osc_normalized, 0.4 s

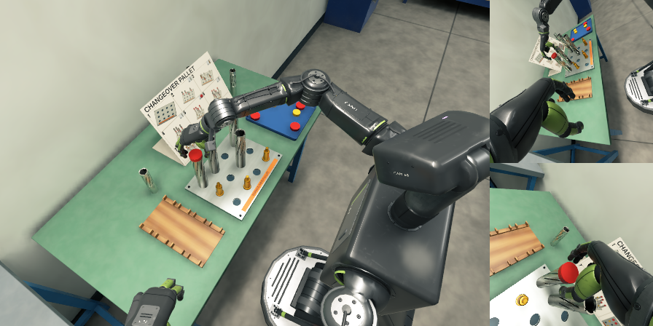R 613 -25 228, 0 -1 -100, 91 41 0, 58, tips 14 10 124, 24 83 125, 7 84 125, -10 41 59, -22 39 53. L 352 388 336, 1 0 -100, -42 91 0, 52, tips 15 -14 124, 24 -80 125, 6 -80 125, -10 -40 66, -22 -39 59. Base. Camera 194 352 977, 28 -48 -83, -86 -50 0

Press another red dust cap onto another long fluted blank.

[0.014, -0.006, 0.000, 0.000, 0.000, 0.000, -0.18, 0.003, 0.007, 0.000, 0.001, -0.007, 0.001, 0.000, -0.016, 0.006, 0.001, -0.006, 0.038, -0.003, 0.007, 0.019, 0.003, 0.001, -0.001, 0.000, 0.000, 0.000, -0.08, 0.000, 0.000, 0.000, 0.000, 0.000, 0.000, 0.000, 0.000, 0.000, 0.000, 0.000, 0.000, 0.000, 0.000, 0.000, 0.000, 0.000, 0.000]
